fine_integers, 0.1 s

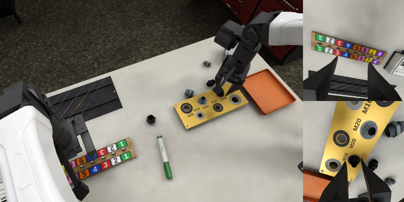R 411 -165 38, 1 1 -100, 89 45 1, 36. L 415 351 115, 1 5 -100, 5 100 5, 75. Camera 241 217 612, 42 -23 -88, -52 -85 -3
41107,-16500,3810,16459,26706,194,3578,41540,35085,11478,848,31347,823,7500

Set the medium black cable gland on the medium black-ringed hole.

41075,-16503,3869,16447,26732,184,3578,41538,35077,11482,866,31347,822,7500
